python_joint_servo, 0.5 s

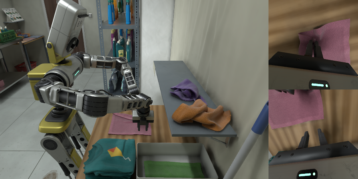R joints 97 34 -115 90 -75 60 -41, 484 -130 914, 0 20 -98, 100 0 0, 31. L joints 82 18 -107 88 -112 63 52, 488 30 850, 26 -6 -96, -45 -89 -7, 7. Torso joints 443. Base. Camera 462 -931 1559, -3 89 -45, 100 3 -1
right.servo_j([1.694, 0.600, -2.010, 1.565, -1.317, 1.044, -0.715])
right.gripper.move(0.031)
left.servo_j([1.432, 0.310, -1.872, 1.540, -1.960, 1.104, 0.900])
left.gripper.move(0.007)
torso.move(0.443)
base.move(0.000, 0.000, 0.000)

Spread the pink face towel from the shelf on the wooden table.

left.servo_j([1.447, 0.357, -1.847, 1.579, -1.940, 1.092, 0.892])
left.gripper.move(0.006)
